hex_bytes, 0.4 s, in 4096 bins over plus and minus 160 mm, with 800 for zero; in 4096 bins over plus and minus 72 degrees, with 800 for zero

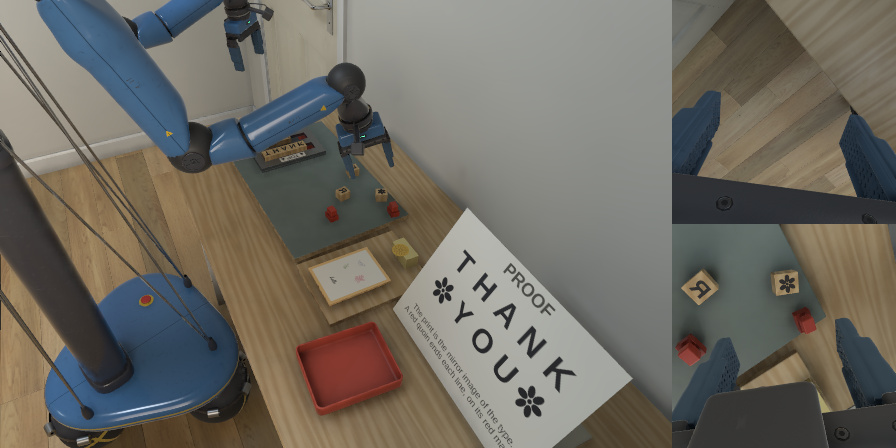R 77 678 881, 26 96 10, 95 -27 14, 78. L -253 657 1365, 9 100 3, -44 7 -89, 94. Camera 817, 0 70 72, 100 0 0

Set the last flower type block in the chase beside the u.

8988E3AD29689B68F2A1B801800800800800800000
